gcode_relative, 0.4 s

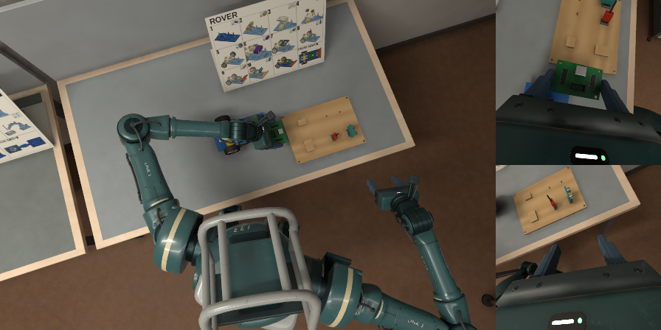R 398 -323 970, 55 26 -79, 43 -90 0, 71. L 470 53 892, 36 -54 -76, -83 -56 0, 85. Base. Camera 143 56 2008, 16 5 -99, 30 -95 0

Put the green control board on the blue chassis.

T2 G91 G1 X-6.3 Y83.9 Z16.4 A-0.1 B-0.4 C1.0 S75.0
